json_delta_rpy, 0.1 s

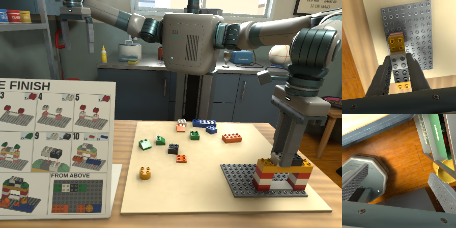R 485 -359 270, 0 0 -100, 0 -100 0, 128. L 673 501 109, 0 0 -100, -87 -49 0, 31. Base. Camera 1198 438 399, -83 -39 -39, -44 90 5

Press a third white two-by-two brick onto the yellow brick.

{"left": {"position": {"x": 0.0, "y": 0.6, "z": 0.0}, "rotation": {"roll": -0.1, "pitch": 0.0, "yaw": 0.0}, "grip": 0.14}}
